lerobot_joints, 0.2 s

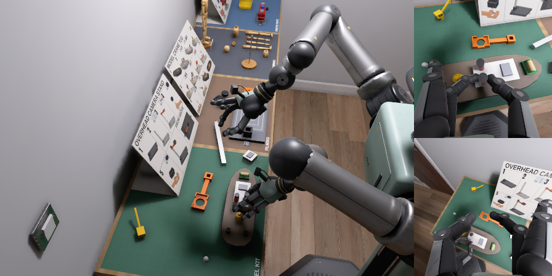R joints 126 45 -98 124 -65 -8 -122, 573 -97 385, 65 30 -70, 42 -91 0, 24, tips 0 -22 144, 23 99 132, 0 20 146, -23 102 129. L joints 113 -9 -122 124 -71 -37 -60, 471 -38 125, 68 -12 -73, -23 -97 -6, 11, tips 0 15 144, 23 -84 143, 0 -14 146, -23 -79 145. Torso joints 722. Base. Camera 491 733 1188, 11 -69 -72, -98 -17 1
{"right_j1.pos": 125.6, "right_j2.pos": 44.8, "right_j3.pos": -97.5, "right_j4.pos": 124.2, "right_j5.pos": -65.2, "right_j6.pos": -7.5, "right_j7.pos": -122.1, "right_grip.pos": 19, "right_thumb_x.pos": 0.0, "right_thumb_y.pos": -21.8, "right_thumb_z.pos": 144.4, "right_index_x.pos": 23.0, "right_index_y.pos": 99.2, "right_index_z.pos": 132.2, "right_middle_x.pos": 0.0, "right_middle_y.pos": 20.3, "right_middle_z.pos": 146.3, "right_ring_x.pos": -23.0, "right_ring_y.pos": 102.4, "right_ring_z.pos": 129.0, "left_j1.pos": 113.1, "left_j2.pos": -9.1, "left_j3.pos": -122.3, "left_j4.pos": 124.3, "left_j5.pos": -71.0, "left_j6.pos": -37.3, "left_j7.pos": -60.2, "left_grip.pos": 9, "left_thumb_x.pos": 0.0, "left_thumb_y.pos": 15.4, "left_thumb_z.pos": 144.4, "left_index_x.pos": 23.0, "left_index_y.pos": -83.5, "left_index_z.pos": 143.4, "left_middle_x.pos": 0.0, "left_middle_y.pos": -13.5, "left_middle_z.pos": 146.2, "left_ring_x.pos": -23.0, "left_ring_y.pos": -78.9, "left_ring_z.pos": 144.9, "t1.pos": 721.8, "forward.pos": 0.0, "left.pos": 0.0, "turn_left.pos": 0.0}

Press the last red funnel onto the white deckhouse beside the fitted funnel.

{"right_j1.pos": 125.6, "right_j2.pos": 44.8, "right_j3.pos": -97.5, "right_j4.pos": 124.2, "right_j5.pos": -65.2, "right_j6.pos": -7.5, "right_j7.pos": -122.1, "right_grip.pos": 19, "right_thumb_x.pos": 0.0, "right_thumb_y.pos": -22.2, "right_thumb_z.pos": 144.8, "right_index_x.pos": 23.0, "right_index_y.pos": 102.6, "right_index_z.pos": 128.9, "right_middle_x.pos": 0.0, "right_middle_y.pos": 20.4, "right_middle_z.pos": 146.2, "right_ring_x.pos": -23.0, "right_ring_y.pos": 101.8, "right_ring_z.pos": 129.7, "left_j1.pos": 113.0, "left_j2.pos": -9.2, "left_j3.pos": -122.4, "left_j4.pos": 124.2, "left_j5.pos": -71.0, "left_j6.pos": -37.4, "left_j7.pos": -60.2, "left_grip.pos": 0, "left_thumb_x.pos": 0.0, "left_thumb_y.pos": 3.8, "left_thumb_z.pos": 139.8, "left_index_x.pos": 23.0, "left_index_y.pos": -88.1, "left_index_z.pos": 139.3, "left_middle_x.pos": 0.0, "left_middle_y.pos": 5.4, "left_middle_z.pos": 137.3, "left_ring_x.pos": -23.0, "left_ring_y.pos": -78.8, "left_ring_z.pos": 144.9, "t1.pos": 721.8, "forward.pos": 0.0, "left.pos": -0.1, "turn_left.pos": 0.0}
